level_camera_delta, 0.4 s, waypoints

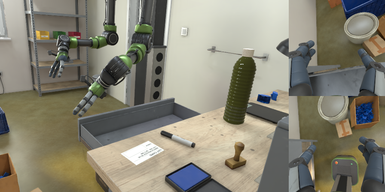R -510 325 1250, -21 87 -45, -64 23 74, 111, tips 0 -64 146, 12 63 147, -12 63 147. L -244 348 784, -54 65 -54, -37 40 84, 112, tips 0 65 146, 12 -64 147, -12 -64 147. Camera 550, 2 32 95, 100 -6 0

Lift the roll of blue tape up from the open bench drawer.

R560488471488465514501t500499500i500500500m500500500 L603475449484457521501t500500500i500500500m500500500
